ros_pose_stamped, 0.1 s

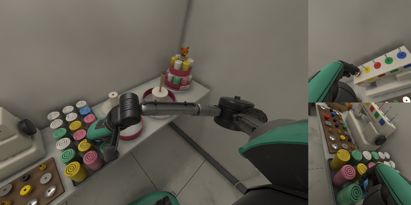R 361 33 98, 0 0 -100, 48 88 0, 32, tips 15 15 124, 15 79 125, 6 43 74, -10 40 65, -21 39 59. L 352 417 339, 1 0 -100, -86 -51 -1, 96, tips 15 12 123, 21 -106 124, 4 -106 125, -13 -107 122, -28 -104 102. Base. Head -24 39. Camera 134 -34 512, 62 -32 -72, -40 -91 5
right_pose: {position: {x: 0.3612, y: 0.0325, z: 0.0983}, orientation: {x: -0.248, y: -0.969, z: 0.001, w: 0.002}}
right_gripper: {position: 0.0318}
right_thumb: {thumb_x: 0.0149, thumb_y: 0.0146, thumb_z: 0.1242}
right_index: {index_x: 0.0151, index_y: 0.0795, index_z: 0.1254}
right_middle: {middle_x: 0.0062, middle_y: 0.0434, middle_z: 0.0738}
right_ring: {ring_x: -0.0098, ring_y: 0.0400, ring_z: 0.0654}
right_little: {little_x: -0.0210, little_y: 0.0393, little_z: 0.0593}
left_pose: {position: {x: 0.3525, y: 0.4174, z: 0.3394}, orientation: {x: -0.870, y: 0.494, z: -0.006, w: 0.001}}
left_gripper: {position: 0.0960}
left_thumb: {thumb_x: 0.0151, thumb_y: 0.0120, thumb_z: 0.1231}
left_index: {index_x: 0.0211, index_y: -0.1057, index_z: 0.1242}
left_middle: {middle_x: 0.0040, middle_y: -0.1062, middle_z: 0.1253}
left_ring: {ring_x: -0.0125, ring_y: -0.1069, ring_z: 0.1216}
left_little: {little_x: -0.0281, little_y: -0.1044, little_z: 0.1022}
base: {forward: 0.0000, left: 0.0000, turn_left: 0.000}
head: {pan: -0.417, tilt: 0.681}

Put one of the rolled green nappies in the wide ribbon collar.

right_pose: {position: {x: 0.3610, y: 0.0317, z: 0.0870}, orientation: {x: -0.248, y: -0.969, z: 0.000, w: 0.002}}
right_gripper: {position: 0.0278}
right_thumb: {thumb_x: 0.0149, thumb_y: 0.0172, thumb_z: 0.1242}
right_index: {index_x: 0.0151, index_y: 0.0773, index_z: 0.1254}
right_middle: {middle_x: 0.0062, middle_y: 0.0434, middle_z: 0.0718}
right_ring: {ring_x: -0.0098, ring_y: 0.0410, ring_z: 0.0634}
right_little: {little_x: -0.0210, little_y: 0.0393, little_z: 0.0573}
left_pose: {position: {x: 0.3525, y: 0.4172, z: 0.3395}, orientation: {x: -0.870, y: 0.494, z: -0.006, w: 0.001}}
